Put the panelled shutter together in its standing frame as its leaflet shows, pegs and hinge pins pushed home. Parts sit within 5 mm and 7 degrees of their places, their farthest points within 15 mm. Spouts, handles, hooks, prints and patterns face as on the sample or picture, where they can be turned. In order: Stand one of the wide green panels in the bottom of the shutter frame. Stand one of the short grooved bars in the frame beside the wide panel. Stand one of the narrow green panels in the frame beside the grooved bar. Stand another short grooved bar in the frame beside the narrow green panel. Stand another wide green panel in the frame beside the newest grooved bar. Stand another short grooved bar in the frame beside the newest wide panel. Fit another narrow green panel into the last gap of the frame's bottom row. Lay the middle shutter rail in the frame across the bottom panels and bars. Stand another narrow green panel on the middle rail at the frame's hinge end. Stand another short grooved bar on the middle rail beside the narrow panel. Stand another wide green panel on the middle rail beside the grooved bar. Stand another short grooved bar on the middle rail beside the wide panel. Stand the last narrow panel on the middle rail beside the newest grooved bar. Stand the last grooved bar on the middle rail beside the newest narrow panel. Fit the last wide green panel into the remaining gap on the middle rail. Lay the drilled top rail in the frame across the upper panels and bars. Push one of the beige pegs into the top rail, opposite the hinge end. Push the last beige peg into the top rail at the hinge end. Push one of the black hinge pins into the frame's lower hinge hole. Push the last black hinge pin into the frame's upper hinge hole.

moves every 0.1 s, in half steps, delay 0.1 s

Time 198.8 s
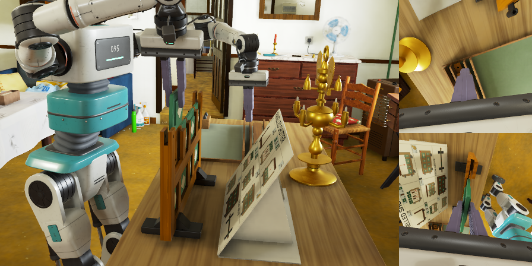C517 R487558491504596529401500515017e413515481 L548600608506600504405505530000e507524671

L547560522493476507500
L529548512496486503500
L510536503
L502520498
L500506500
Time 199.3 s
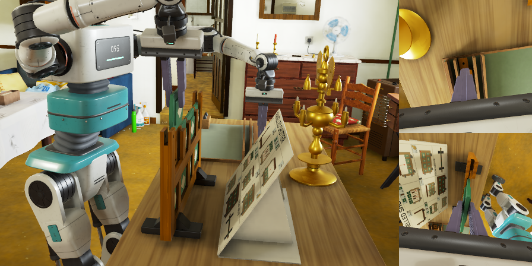C517 R487558491504596529401500515017e413515481 L559615614499600500401499512000e509534669

hold
hold
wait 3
L498498498
hold
hold
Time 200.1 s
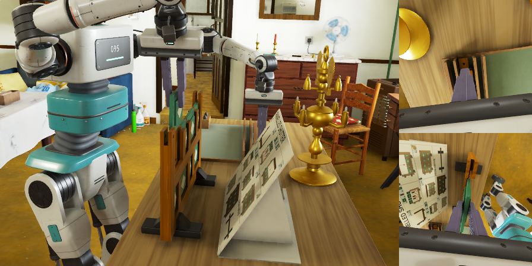C517 R487558491504596529401500515017e413515481 L559616614500600500401500512000e509535669

hold
R497500494500502500500 L500520500
R494500485 L500540500e501510494
R494500481 L500552500
R496504483 L500554500
